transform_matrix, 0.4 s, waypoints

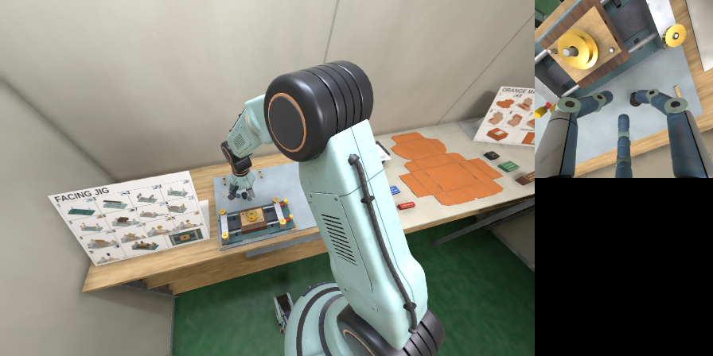R 453 185 110, 0 0 -100, 88 47 0, 38, tips 0 -27 146, 24 13 147, -23 13 146. Base. Camera 44 192 734, 59 -15 -79, -24 -97 0
matrix: -0.468 0.884 -0.002 0.453 0.884 0.468 -0.001 0.185 0.000 -0.003 -1.000 0.110; gripper: 0.038; thumb: 0.000 -0.027 0.146; index: 0.024 0.013 0.147; middle: -0.023 0.013 0.146
base: 0.000 0.000 0.000

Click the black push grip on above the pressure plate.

matrix: -0.469 0.883 0.006 0.497 0.883 0.469 0.000 0.188 -0.003 0.005 -1.000 0.062; gripper: 0.037
